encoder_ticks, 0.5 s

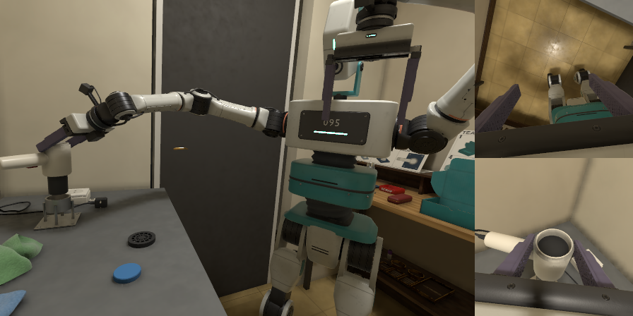R joints 108 47 -124 57 -130 69 -92, 649 -662 243, 33 -80 -50, -92 -39 1, 71. L joints 145 27 -107 95 139 -97 64, 358 102 380, 0 0 -100, 0 -100 0, 128. Torso joints 370. Base. Camera 903 165 351, -82 -55 -16, -57 82 7
3282,2585,638,2692,573,2835,1007,71,3701,2350,836,3129,3629,942,2779,128,370,0,0,2048

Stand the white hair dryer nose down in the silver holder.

3220,2589,632,2701,544,2798,1078,61,3701,2352,836,3131,3630,943,2779,128,370,0,0,2048
